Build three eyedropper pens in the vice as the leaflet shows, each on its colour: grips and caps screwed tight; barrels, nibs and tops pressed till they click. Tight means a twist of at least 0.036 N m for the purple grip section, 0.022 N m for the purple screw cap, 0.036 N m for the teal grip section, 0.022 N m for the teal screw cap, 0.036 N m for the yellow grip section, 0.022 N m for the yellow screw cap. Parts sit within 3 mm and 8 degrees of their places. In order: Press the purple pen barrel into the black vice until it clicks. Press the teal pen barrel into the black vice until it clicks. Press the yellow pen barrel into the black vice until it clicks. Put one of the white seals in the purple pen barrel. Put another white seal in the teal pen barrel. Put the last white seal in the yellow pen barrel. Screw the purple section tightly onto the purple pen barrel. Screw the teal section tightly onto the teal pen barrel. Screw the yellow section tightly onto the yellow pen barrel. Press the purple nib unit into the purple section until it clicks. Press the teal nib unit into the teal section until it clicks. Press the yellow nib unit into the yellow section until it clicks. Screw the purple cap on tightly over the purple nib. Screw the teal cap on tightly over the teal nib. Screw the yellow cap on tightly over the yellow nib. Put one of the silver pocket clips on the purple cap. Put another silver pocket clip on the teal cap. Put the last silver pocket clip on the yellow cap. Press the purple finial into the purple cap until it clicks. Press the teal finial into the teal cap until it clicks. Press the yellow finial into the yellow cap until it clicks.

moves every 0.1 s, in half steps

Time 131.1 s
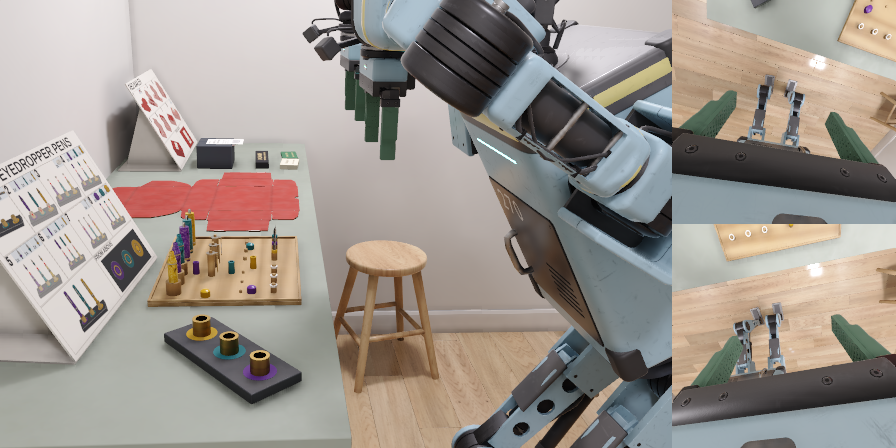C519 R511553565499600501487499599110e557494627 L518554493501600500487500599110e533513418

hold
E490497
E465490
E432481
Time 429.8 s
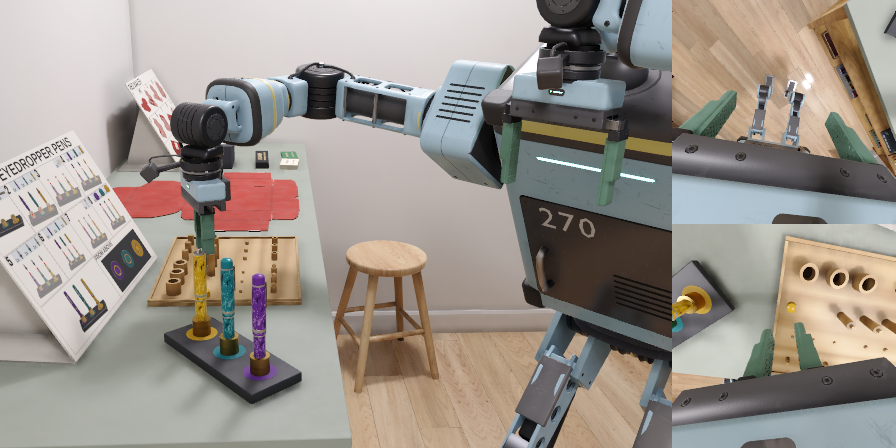C519 R446610526500600501456500590026e494546586 L566554441500600501429500571110e623513390

R493574521
R497552506
R500526500
hold
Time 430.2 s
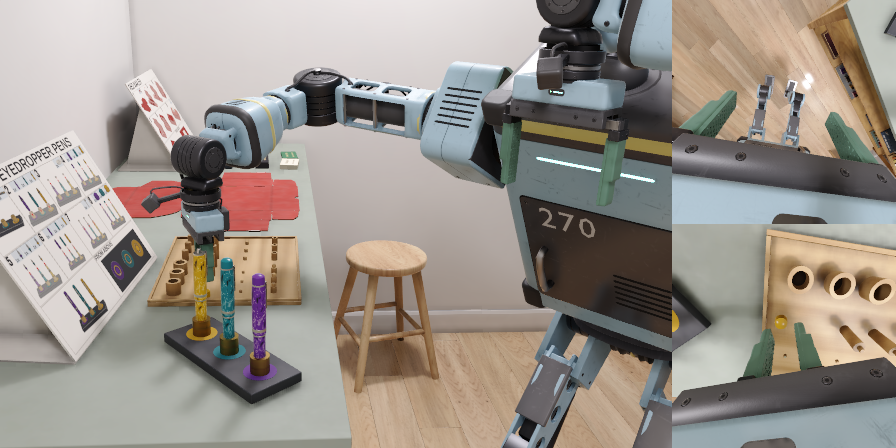C519 R445622529500600501458499591026e494548586 L566554441500600501429500571110e623513390

hold
hold
hold
R500520496500500502500
R499538492
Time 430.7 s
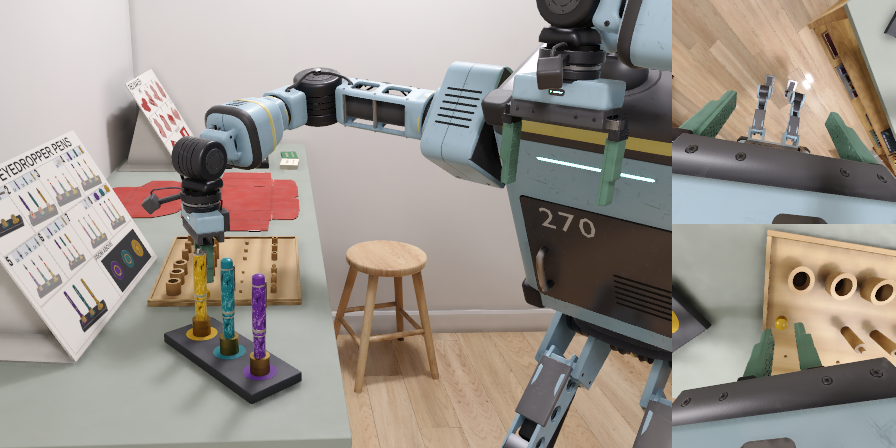C519 R445623529499600501458499591026e494548585 L566554441500600501429500571110e623513390

R499534494500500502500
R498520498e496508499
R500510502
R500504502
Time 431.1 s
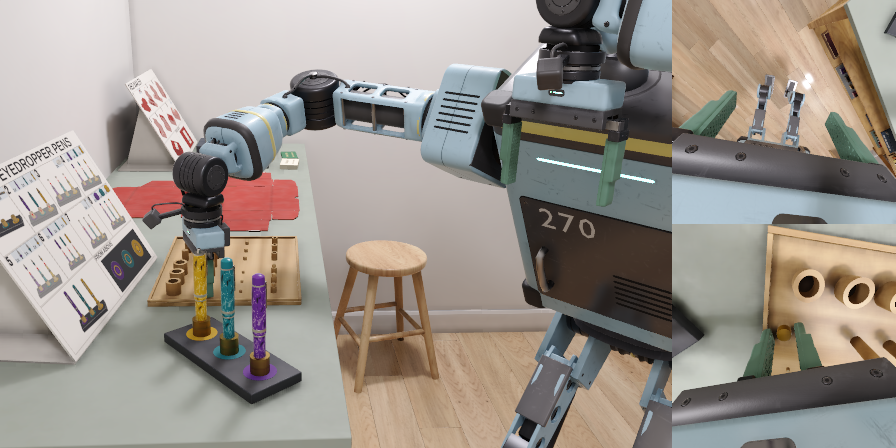C519 R445629528499600501458498591026e493549584 L566554441500600501429500571110e623513390

hold
R500500500500500500474
R500500500
hold
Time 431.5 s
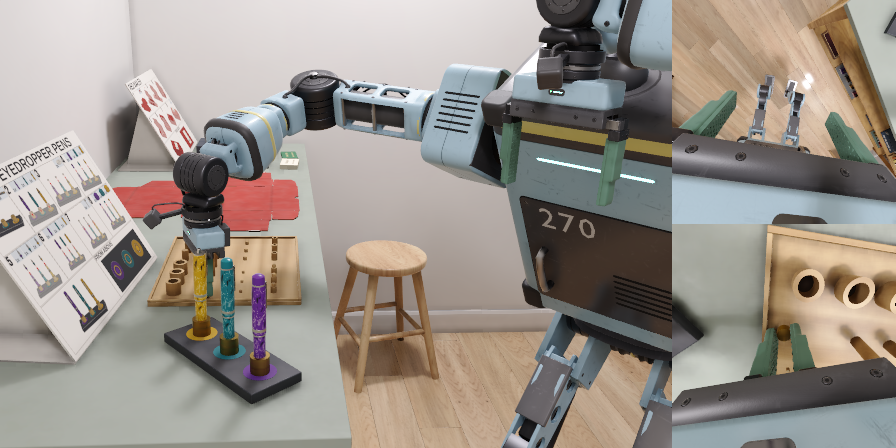C519 R445629528499600501458499591016e493549584 L566554441500600501429500571110e623513390

hold
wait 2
R500496500
R500488500
R500472500
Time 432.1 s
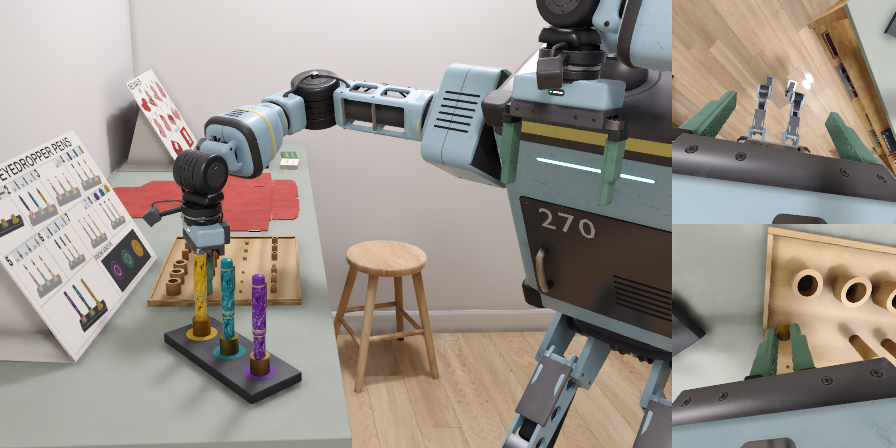C519 R445627528499600501458499591016e493549584 L566554441500600501429500571110e623513390

R500456498
R502434486
R506414471
R510410448502498500500
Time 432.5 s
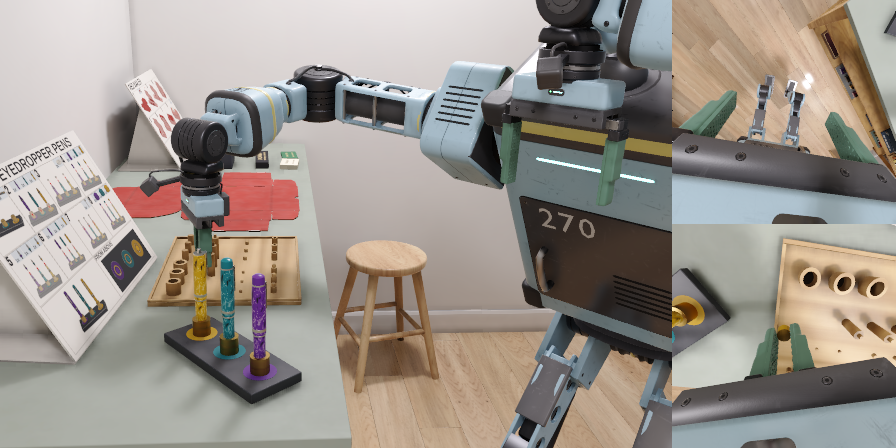C519 R446611524498600501458499591016e494546585 L566554441500600501429500571110e623513390

R512416432
R513424422500498500500e482464450
R512428416e481464440
R513436412500498500500e484460433
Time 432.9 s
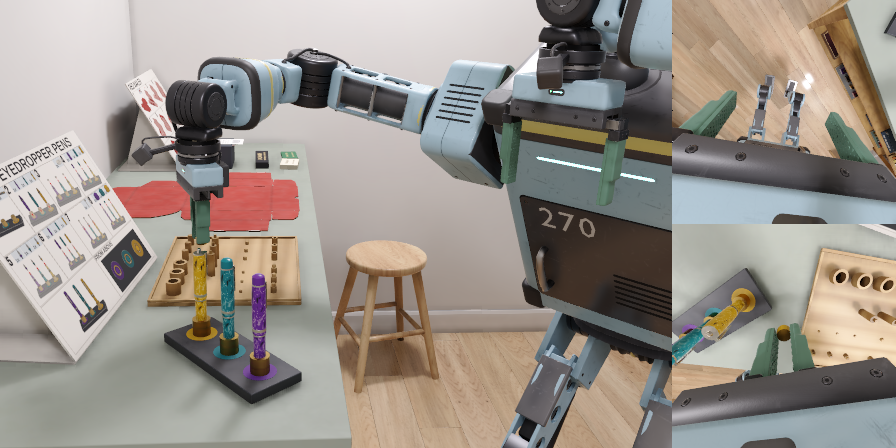C519 R448594506498600501457498590016e490538574 L566554441500600501429500571110e623513390

R515440409
R514454416500498500500
R511474428
R507502455
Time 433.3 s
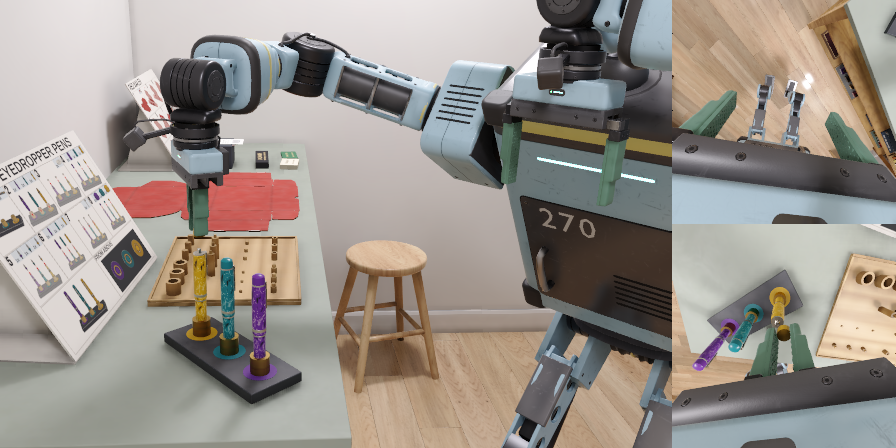C519 R451586489498600501456498590016e488530558 L566554440500600501429500571110e623513390

R502520480
R500518496
hold
hold
hold
